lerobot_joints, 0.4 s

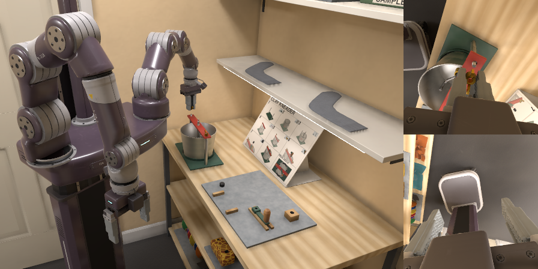R joints -9 6 45 115 0 14 9, 317 -144 260, 0 0 -100, 0 -100 0, 94. L joints 116 50 34 47 0 50 50, -159 651 218, 1 -1 -100, 25 97 0, 17. Torso joints 861. Base. Camera 894 -563 882, -56 69 -45, 78 63 1
{"right_j1.pos": -9.5, "right_j2.pos": 5.8, "right_j3.pos": 44.6, "right_j4.pos": 115.1, "right_j5.pos": 0.4, "right_j6.pos": 14.5, "right_j7.pos": 9.1, "right_grip.pos": 100, "left_j1.pos": 115.5, "left_j2.pos": 49.6, "left_j3.pos": 33.9, "left_j4.pos": 46.5, "left_j5.pos": 0.4, "left_j6.pos": 50.4, "left_j7.pos": 49.6, "left_grip.pos": 18, "t1.pos": 861.0, "forward.pos": 0.0, "left.pos": 0.0, "turn_left.pos": 0.0}

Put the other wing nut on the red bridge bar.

{"right_j1.pos": -9.4, "right_j2.pos": 4.9, "right_j3.pos": 46.0, "right_j4.pos": 114.3, "right_j5.pos": 0.2, "right_j6.pos": 14.9, "right_j7.pos": 9.2, "right_grip.pos": 100, "left_j1.pos": 117.0, "left_j2.pos": 58.0, "left_j3.pos": 25.6, "left_j4.pos": 46.0, "left_j5.pos": -0.5, "left_j6.pos": 50.2, "left_j7.pos": 52.7, "left_grip.pos": 0, "t1.pos": 860.9, "forward.pos": -0.1, "left.pos": 0.0, "turn_left.pos": 0.0}
